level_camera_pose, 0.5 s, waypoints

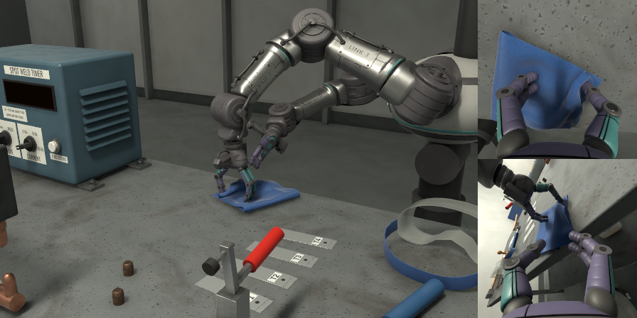R 40 371 1057, -37 32 -87, -50 72 47, 26, tips 0 -19 96, 8 19 97, -8 18 97. L -12 398 927, 4 100 -3, -84 5 54, 50, tips 0 34 95, 8 -27 97, -8 -27 97. Camera 1272, -1 33 94, 100 2 0
R510593514463532413450572547026t500500500i500500500m500500500 L497600482504600497416505554050t500500500i500500500m500500500

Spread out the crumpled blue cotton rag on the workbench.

Rt500499500 L496601482504600498416504554019t500481499i500512499m500512498
